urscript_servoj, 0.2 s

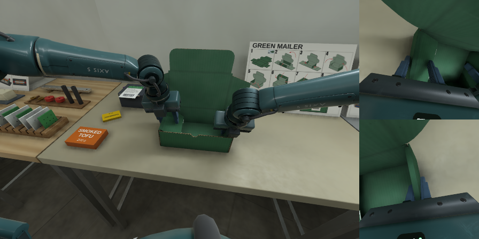R joints 117 25 -125 108 -105 57 -92, 517 -97 24, 49 1 -87, 1 -100 0, 9. L joints 116 34 -116 103 -83 62 -112, 505 112 61, 28 -13 -95, 2 -99 14, 46. Torso joints 342. Base. Head 9 38. Camera 111 13 382, 78 12 -62, 15 -99 0
servoj([2.0336, 0.4429, -2.1737, 1.8872, -1.8398, 0.9929, -1.6118]) # right
rq_move(234) # right
servoj([2.0219, 0.5921, -2.0215, 1.7956, -1.4520, 1.0736, -1.9478]) # left
rq_move(149) # left
set_torso([0.342])
set_base([0.000, 0.000, 0.0000])
set_head([0.1509, 0.6698])

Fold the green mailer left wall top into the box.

servoj([2.0098, 0.4317, -2.1896, 1.8788, -1.8848, 0.9788, -1.5765]) # right
rq_move(239) # right
servoj([2.0435, 0.5296, -2.0865, 1.8343, -1.6072, 1.0812, -1.8197]) # left
rq_move(167) # left
set_torso([0.341])
